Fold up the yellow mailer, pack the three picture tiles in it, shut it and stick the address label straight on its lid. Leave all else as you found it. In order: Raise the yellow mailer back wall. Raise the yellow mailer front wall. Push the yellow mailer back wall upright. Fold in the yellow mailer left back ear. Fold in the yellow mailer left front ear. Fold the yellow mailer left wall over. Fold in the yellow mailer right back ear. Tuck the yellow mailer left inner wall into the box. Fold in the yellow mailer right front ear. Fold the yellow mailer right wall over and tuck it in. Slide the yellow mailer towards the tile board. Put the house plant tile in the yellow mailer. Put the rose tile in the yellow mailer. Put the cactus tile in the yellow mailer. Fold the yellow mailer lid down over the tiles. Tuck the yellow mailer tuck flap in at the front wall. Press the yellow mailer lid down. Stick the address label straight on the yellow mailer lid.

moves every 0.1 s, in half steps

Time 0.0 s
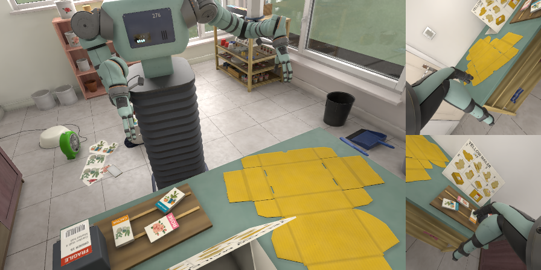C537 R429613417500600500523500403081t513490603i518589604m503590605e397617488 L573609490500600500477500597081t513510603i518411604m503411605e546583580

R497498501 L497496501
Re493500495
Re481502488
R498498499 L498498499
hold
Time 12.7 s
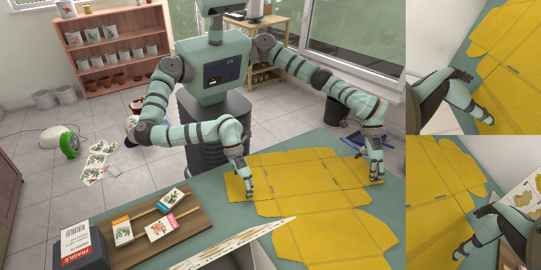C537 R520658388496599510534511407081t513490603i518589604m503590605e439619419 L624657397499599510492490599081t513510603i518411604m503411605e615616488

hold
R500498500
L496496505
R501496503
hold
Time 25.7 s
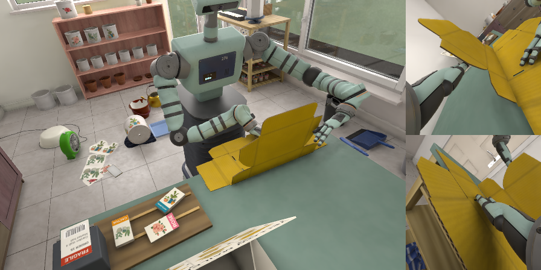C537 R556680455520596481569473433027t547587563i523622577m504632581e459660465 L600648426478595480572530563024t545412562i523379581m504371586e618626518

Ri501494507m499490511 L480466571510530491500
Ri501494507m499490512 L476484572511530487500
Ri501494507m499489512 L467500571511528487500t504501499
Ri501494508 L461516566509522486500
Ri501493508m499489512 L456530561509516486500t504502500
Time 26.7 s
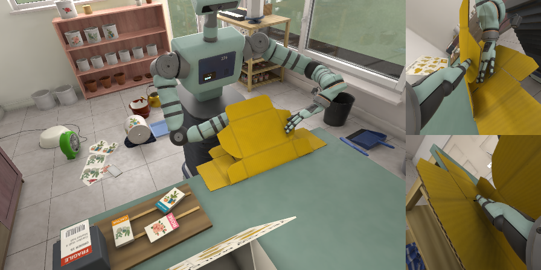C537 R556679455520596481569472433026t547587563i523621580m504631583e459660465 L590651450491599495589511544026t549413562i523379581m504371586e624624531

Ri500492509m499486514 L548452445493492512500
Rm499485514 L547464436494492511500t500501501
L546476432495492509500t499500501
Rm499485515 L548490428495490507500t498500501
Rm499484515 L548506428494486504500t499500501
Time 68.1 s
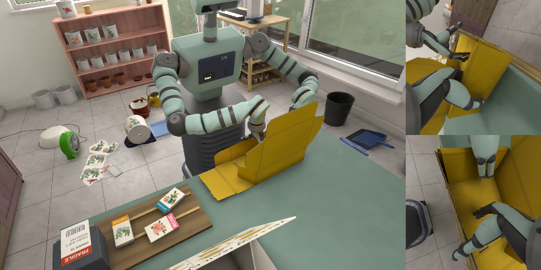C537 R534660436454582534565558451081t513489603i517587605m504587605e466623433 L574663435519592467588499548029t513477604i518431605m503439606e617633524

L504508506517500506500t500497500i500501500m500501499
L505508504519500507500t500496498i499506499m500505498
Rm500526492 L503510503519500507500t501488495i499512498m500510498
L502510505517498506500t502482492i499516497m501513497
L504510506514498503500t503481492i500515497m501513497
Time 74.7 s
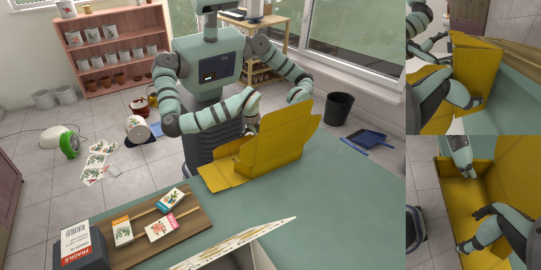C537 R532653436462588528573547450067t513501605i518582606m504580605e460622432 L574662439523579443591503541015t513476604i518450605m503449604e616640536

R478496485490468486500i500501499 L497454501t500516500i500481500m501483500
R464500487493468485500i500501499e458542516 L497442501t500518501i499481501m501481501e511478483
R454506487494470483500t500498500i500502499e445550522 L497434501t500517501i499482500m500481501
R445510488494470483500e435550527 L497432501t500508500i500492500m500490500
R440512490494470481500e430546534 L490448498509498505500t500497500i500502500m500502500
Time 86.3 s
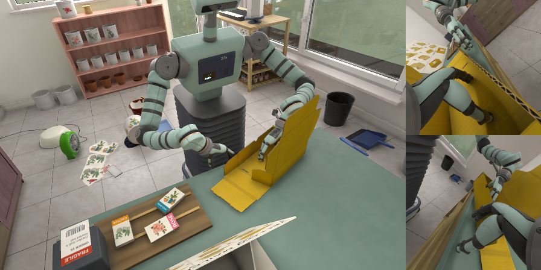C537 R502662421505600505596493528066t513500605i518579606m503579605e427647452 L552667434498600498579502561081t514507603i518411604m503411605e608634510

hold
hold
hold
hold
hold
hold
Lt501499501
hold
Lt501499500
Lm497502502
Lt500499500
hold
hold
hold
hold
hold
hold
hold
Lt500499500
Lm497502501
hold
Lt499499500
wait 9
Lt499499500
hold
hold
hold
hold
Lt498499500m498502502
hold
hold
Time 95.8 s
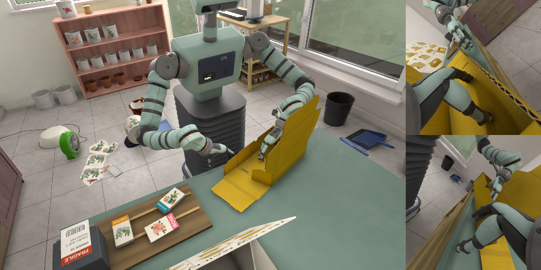C537 R502662421505600505596493529066t513500605i518579606m503579605e427647452 L552667434498600498579502562081t513507602i518411604m504410605e608634510

R488500481498478499500 L494478493506496496500
R485498477496474499500 L467470475507488494500t500503501
R482498480496472499500 L441472459508480490500t501504501m501499499e451480435
R480498480496472499500 L426478451509476488500
R484500481498474499500 L426482447508478490500
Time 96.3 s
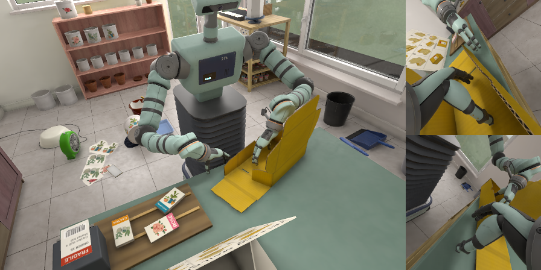C537 R498663415505600504587493549066t513500605i518579606m504579605e428642447 L544662427504600504571494570081t512510603i518411604m503412606e599628497

R492500488498484499500 L432488443504486495500
L440494442501492498500
R501496503500500500500 L455496443
L472500443
L499504444
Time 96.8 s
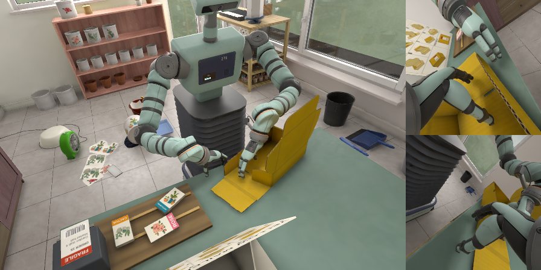C537 R497663413506600504582493557066t513500605i518579606m504579605e429640445 L527661409507599509564489576081t512510603i518411604m503411605e580622483

L524506447
L532508454
R502498501 L525514467
R509498486 L514520484
R517498472 L505522498
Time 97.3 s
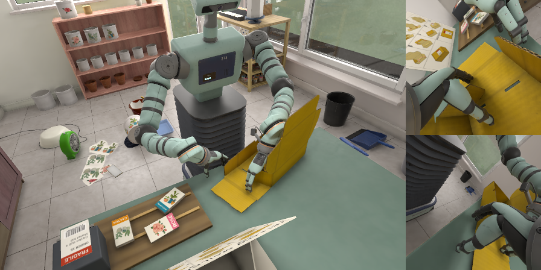C537 R498663411506600504582493557066t513500605i518579606m504579605e430640445 L533665398507599509564489576081t512510603i518411604m504411605e572618479

R522498470 L503514503
R527500472e547494483
R532500471 L503510503m500499501
R531498473
R520498486 Lm499498501
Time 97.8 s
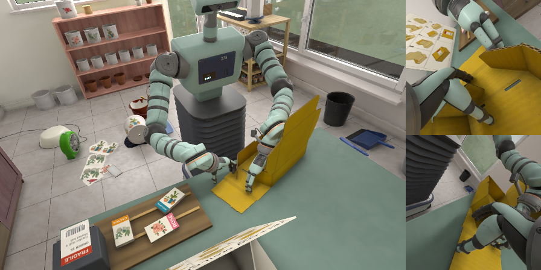C537 R505664403506600504582493557066t513500605i518579606m504578605e441637440 L532666398506600506564492576081t512510603i518411604m504412604e572619480

Rm499500500
R502498501 Lm499497501
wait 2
Lm499496501
hold
R500498500
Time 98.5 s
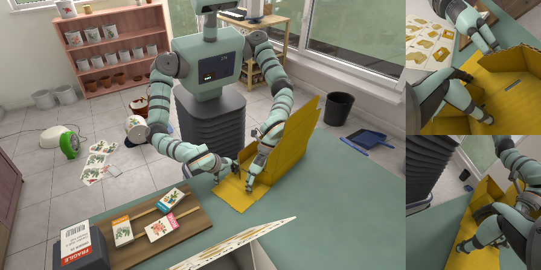C537 R506664403506600504582493557066t513500605i518579606m504578605e442637440 L532666398506600506564492576081t512510603i518411604m504412605e572619480

hold
R522496504503500503500 Lm499495501
R550496508504500506500m499501499
R565494514506500507500 L505514504503500499500
R564494522508502507500 L505518504497500503500
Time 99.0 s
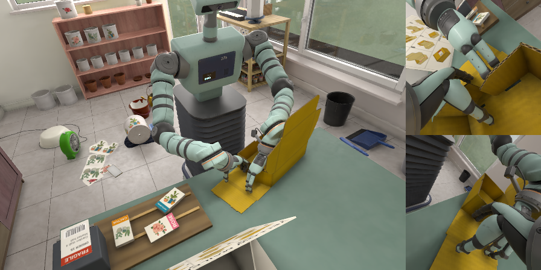C537 R516663405502600508582494557066t513500605i518579606m503578605e449635438 L532666398504600504564494576081t512510603i518411604m504412606e573620480

R552496532508502507500 L504520506495500507500m498494500
R538498542506500507500m500501500 L504520506496500505500
R524498545505500504500 L503518503499500502500m498494499
R512498543m501500501 Lm498494499
R495498507501500498500e500508504
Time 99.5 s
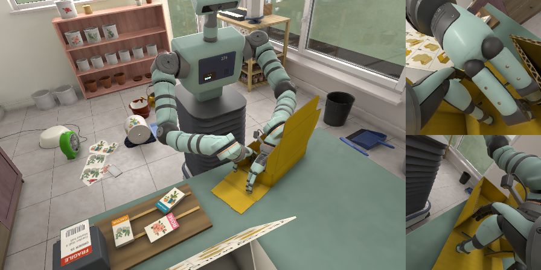C537 R524663415498599512583495556066t513500605i517578606m503579605e453637439 L533667398499600498565502576081t512510603i518411604m503408605e577624483

R479498458497500497500i501501499e508490495 Lt500501500
R462498435494500493500e498482489
R446500439492500493500e482488491 L501512503t501501500m499498501
R457500461493500495500e483494494
R480498484 Lm499499501
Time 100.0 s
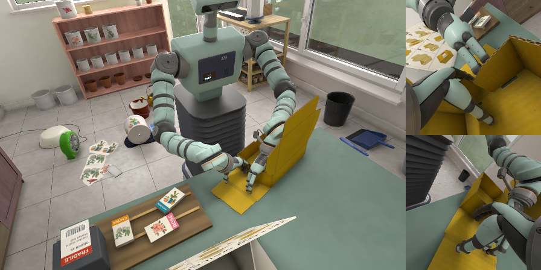C537 R514663402503600507582494556066t513500605i518579605m504579606e450634438 L533667398499600498565502576081t513510603i518411604m503408605e576624483

R497498497
Lt501501500
Lm499500501
hold
R493498495500504500500 L500502504m500500501
R473496480499518504500 L500476506m500501501
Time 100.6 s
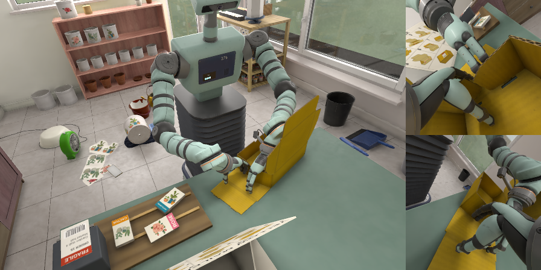C537 R514663402502600507583494556066t513500605i518579605m504579606e449634438 L533667398499600498565502576081t513511603i518411604m503408605e577624483

R457492467497530508500 L497444508
R454488464497534509500 L499416515m500502500
R464488465495534509500 L509412529500500500500t499500500
R490492462495534509500 L523428542499504502500
R517494455497536509500 L537452554499508502500
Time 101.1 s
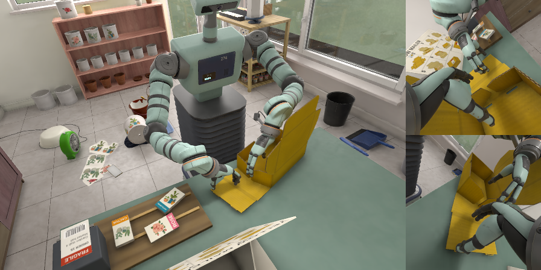C537 R504662392497600504595502530066t513500605i518579605m504579606e443633437 L534650402500600499565500576081t513511603i518411604m503410606e585618483

R537496452497536509500 L553476564499512504500
R548496452495534509500 L559500571498514506500
R548496452495534509500 L557520572498514506500
R546498455495536509500 L547536569499514504500
R542502462495534509500 L538550563497514503500
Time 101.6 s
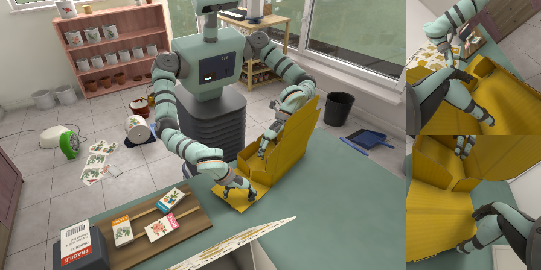C537 R515662376489599504599511493066t513500605i518579605m504579606e456625433 L548650421496600496574505567081t513511603i518411604m503410606e603626498

R531508473495528507500 L534558557499512504500
R519518490496522505500 L530558552499510504500
R508524503496516505500 L523550541499508504500
R502514507497508501500 L513540524
R495502509 L505528510
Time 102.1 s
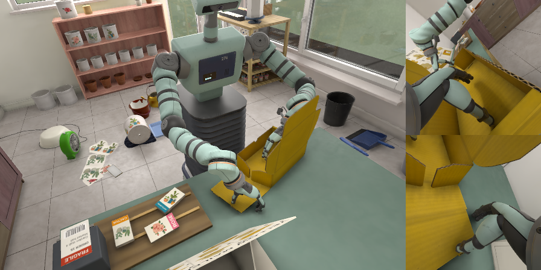C537 R520666373485599504595516475066t513500605i518579605m503579605e460625433 L556665433493600495579509561081t512511603i518411604m503410606e608636512

R479500516500498500500 L501514503
R466500524500494500500m500499500 L499502502
R455500530500492500500 Lt500499500
R451500535501490498500i499499501 L499500504
R452500538501490498500
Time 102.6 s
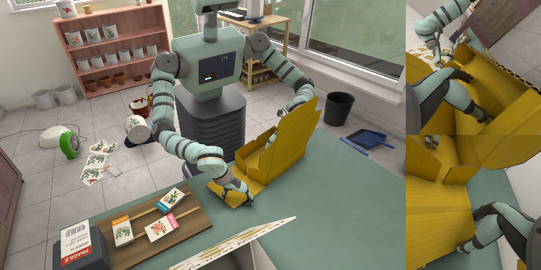C537 R511666379486599502597514479066t513500605i518579605m503579605e448631436 L556667433493600495579508561081t512512603i518411604m503410606e608636513

R452500538500490500500 L497500503
R455500536502490501500i500498500m500499500e459522519 L499500504t501498501
R456500537503490499500t500506500i500495500m500497500 L499500504
R461500537503490499500t500512500i500491500m500495500 L499500504t501497501
R466500534502490501500t500499500i500502500m500501501
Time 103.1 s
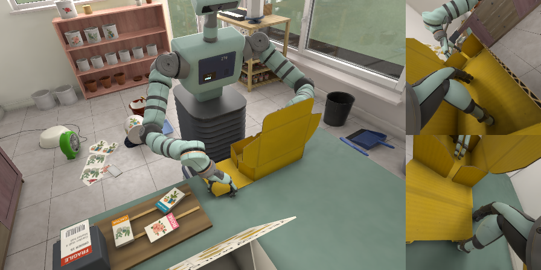C537 R499666388488599501598512488058t513505605i517575606m503577605e434637441 L555667434493600495579508561081t513511603i518411604m503410606e608636513

R472500530500492500500m500502500 Lt500497501
R478500524500494500500t500493499i501506499m500503500 L499500504500500500500
R489500513i501503499m501502500 L499506502501500496500
R497492503 L500510500505500493500
R498470495502500501500i501501500m501500500 L498514499505500491500
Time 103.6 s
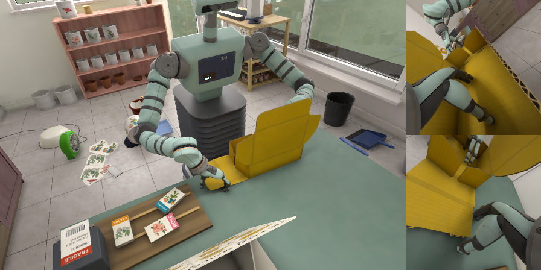C537 R494666393488599500599512492067t512500604i518580605m504580605e429638444 L555667434497600497579504561081t513511603i518411604m503410606e608635512

R499454491m500499500 L500514500505500493500m501500500
R500470494i500499500 L499516502t499497501
hold
hold
R500498500 Lt499497501
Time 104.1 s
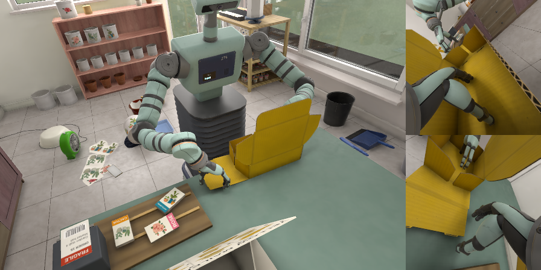C537 R494660392488599501599512492067t513500604i518579605m504579605e429635441 L555667434498600498579503561081t513511603i518411604m503410604e608635511

R493498508500498496500t500502500i500497500
R468502529501494481500t500506501i500495501m500498500 Lm501501502
R447506551500490470500t500502500i500498500m500497500e437542560 Lt499496501
R438508558500488466500e434546574 L499514502
R436508557502488465500i500501500e440540576
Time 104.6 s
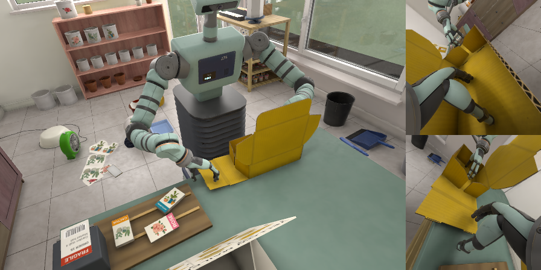C537 R487661400504600500600496497061t513503605i518576605m504577605e417642453 L555667434498600497579503561081t513511603i518411604m503410605e608635511

R439508556502488465500t500499500e447536579
R439508556501488464500e458532580
R438512554502490467500e466530579
R438522545502492467500
R438538528502498467500 Lt499496501
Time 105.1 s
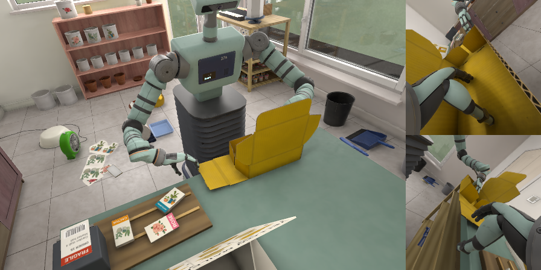C537 R470664415536593503593464507062t513502604i518577605m504576605e405651475 L555667434498600497579503561081t513511603i518411604m503410605e608635511

R446554514504502472500 Lm501502502
R468568505504502478500
R490576503502502482500
R502578501502500484500 Lt499495501
R513570505501500485500
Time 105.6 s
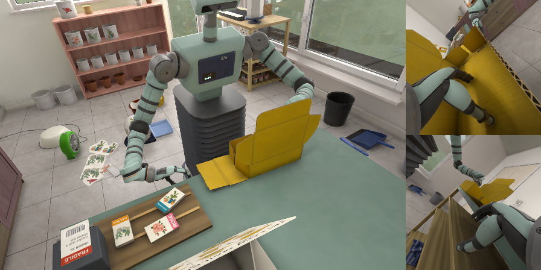C537 R462684418559580504580440505062t513502604i518577605m504576605e411658483 L555667434498600497579503561081t513511603i518411604m503410605e608635511

R535540515500500487500
R552512521500500487500 Lt499494501
R556498523500500487500e537522520
R550486521500500487500
R535466515501500485500 Lt499496500m501503502
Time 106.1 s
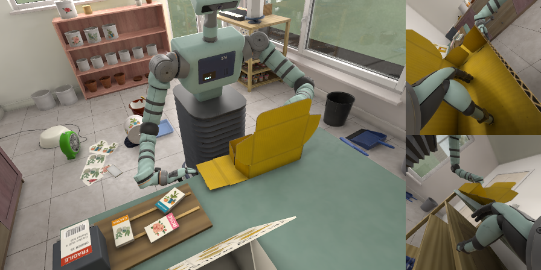C537 R474688423568573505573431505062t513502604i518577605m504576605e420664488 L555667434498600498579503561081t513509603i518411604m504409605e608635511

R524452509502500484500
R528456510501500485500
R538468514500500489500
R551484519
R557492523500500500500 Lt500497501
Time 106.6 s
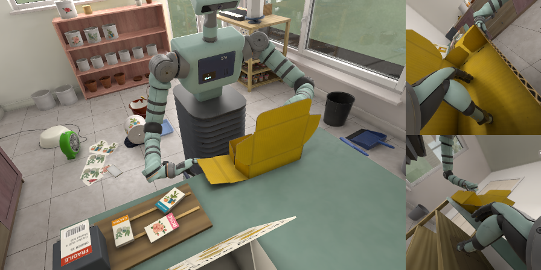C537 R485679427576564505564423504062t513502604i518577605m504576605e424666491 L555667434498600498579503561081t512508603i518411604m504410606e608635511

R554486522499500504500 Lm500503501
R545474517497498508500m500501500
R530452511495496513500e503500492
R521436508491494520500
R516430504487494525500m500502500
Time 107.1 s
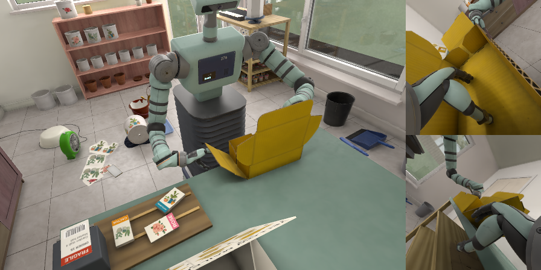C537 R495669431569572504572431509062t513502604i518577605m503575605e426667491 L555667434498600498579503561081t512509603i518411604m503411605e608635511

R513430500484494526500
R512432492481494527500 Lt501497501
R514434484481494527500e488468423
R518436479480494527500m500503499
R524440477478494526500 Lt501497500m501502501
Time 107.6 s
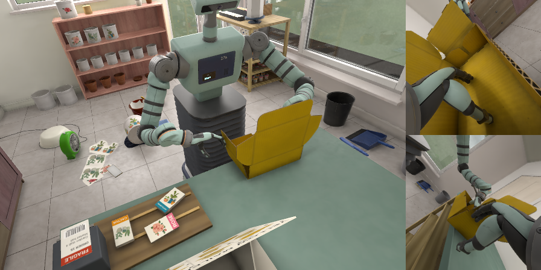C537 R499652428547588493586455524062t513502604i518577605m503576605e420658472 L555667434498600498579503561081t512509603i518411604m503411605e608635511

R529444474478494526500
R533450474476496525500
R541456477473496522500e533456427 Lt501498500
R547464481471494521500e544462438
R555478484472496519500m500501501e551470448 Lm501503502
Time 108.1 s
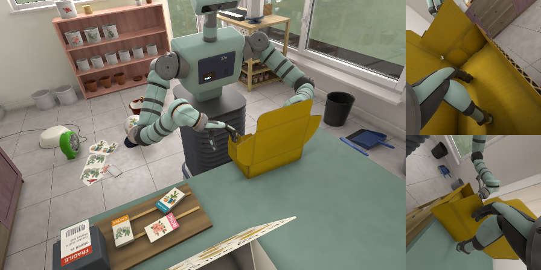C537 R508639420527592472592484536063t513502604i518577605m504577605e426645451 L555667434499600498579502561081t513508603i518411604m504410605e608635511

R560492488475498516500e558482464 Lt502498501
R560510494481500510500
R556526499487500506500 L499516502
R546542502492500504500m500499500
R533546504496502500500i500504500 Lm500503502
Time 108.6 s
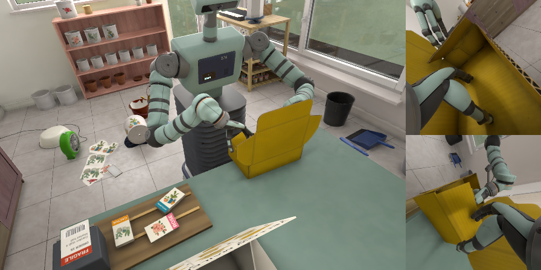C537 R523644418518589457593500538061t513502604i518574605m504578606e440645447 L555667434499600498579503561081t513509603i518411604m504410605e608635511

R516528504
Ri500504500
hold
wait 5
Ri501501499
hold
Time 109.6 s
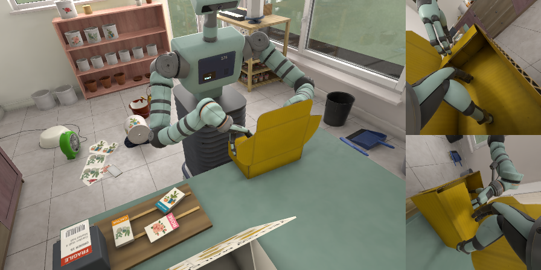C537 R525647419518588456593499537063t513502604i517577605m504577606e441648449 L555667434498600498579503561081t513508603i518411604m503410605e608635511

Ri501500499 Lm500502502
Ri501500500
Lt502498500
Ri501499501
Lm500503501
hold
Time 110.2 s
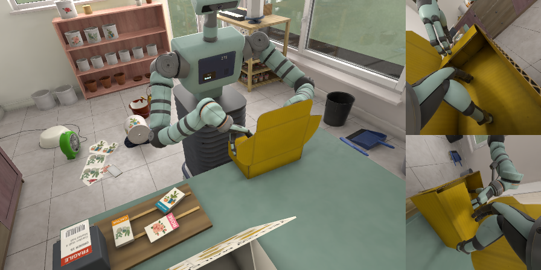C537 R525647419518588456593499537063t513502604i518577605m504577606e441648449 L555667434498600498579503561081t513508603i518411604m504410605e608635511

hold
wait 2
Ri501499500
R501502498 Lt503498500
R499514497
R500526496i500499500e505516517
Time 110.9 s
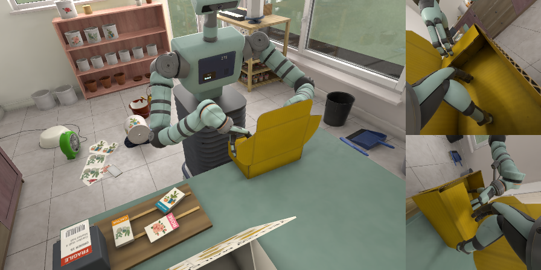C537 R525650419518588457593499537063t513502604i518577605m504577606e441649450 L555667434498600498579503561081t513508602i518411604m504410605e608635511

R500530496e506520519 Lt503498501
R499530497t500503500i500496500m500497500
R496530499t500509500i500491500m500492500
R496528499499500502500t500512500i500487500m500488500
R496524499t500512500i500498500m500488499
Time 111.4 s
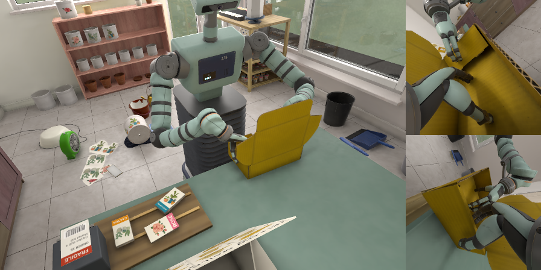C537 R525657418518588457593500537049t513509604i518571605m504570606e440653455 L555667434499600498579503561081t513509603i518411604m503410605e608635511

R494520498t500511500i500503500m500488500
R494518498t500510500m500488500
R495516496t500510500m500501500
R494514498507500505500t500510500
R494510500514500507500t501503499i500495500m500496499
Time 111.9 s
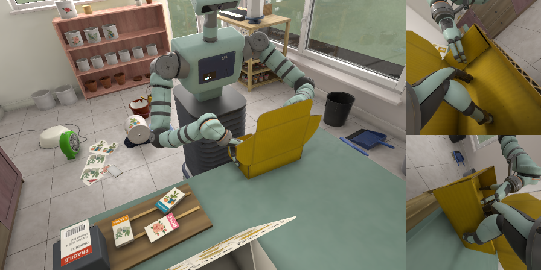C537 R523662418516590460593500537033t512523605i518573605m503565606e439654456 L555667434499600498579502561081t513508603i518411604m503410605e608635511

R496508500516500508500t502511496i500487499m500487497 Lm500504502
R496510500515500510500t503521491i499480498m501482495e509490488
R493508502515502510500t503523490i499483497
R492510504518502509500t504525490i500486497m501483495
R492514504518500509500m501483495
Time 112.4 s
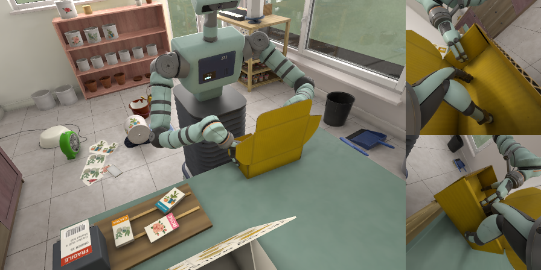C537 R522663418509596472593502537020t511527603i517560604m503559605e440651452 L555667434498600498579503561081t513508603i518411604m504410605e608635511

R491518501515500510500
R494518500510500508500t505525489i500488497m502485496
R495516502504500506500
hold
R499510502t506523490i500491497m500487496
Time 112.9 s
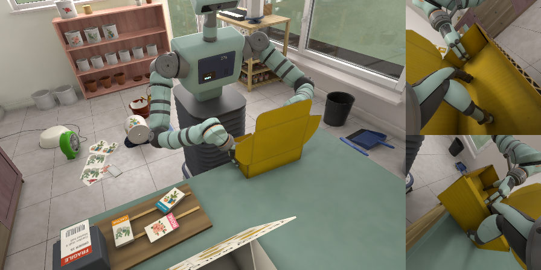C537 R520665419505598479593503537008t510532601i517553603m504552604e440649450 L555667434498600498579503561081t514509603i518411604m504410605e608635511

Lm498504501
hold
Rt506521490m501490496
hold
Rm501489496 Lt502497500
hold
Lm498504502
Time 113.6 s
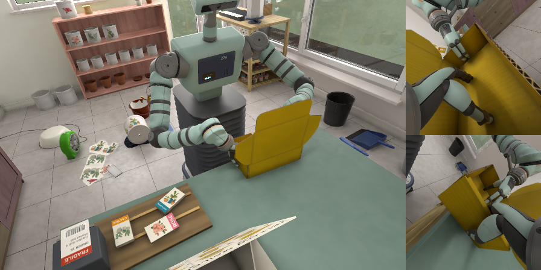C537 R520665419505598479593504537004t509534602i517551602m504550605e440649450 L555667434499600498580502561081t513509602i518411604m504410605e608635511

R504504501499500497500t506519492i500496499m500490496 Lm498504502
R506502496490498492500t506515494i500499500m500492497
R510500491481498487500t505513496i500501501
R510498489476498485500t503510497i500502501m499494498
R511496487476498485500t503515494i500499500m499492497
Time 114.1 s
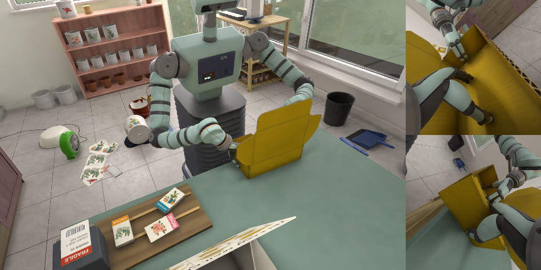C537 R521665417513594468593500538006t513533603i517552603m504550605e439652454 L555667434499600498579502561081t514508602i518411604m502411605e608635511

R511494487477498483500t503522489i500492497m500489495e505526532
R509494486480498484500t502523488e506524530 Lt500498500m501503502
R507494492488500491500t501524488i500491497m501486494
R505492498495500496500 Lm505502503
Rt500524488i499492497m500485493 L499516504505502498500
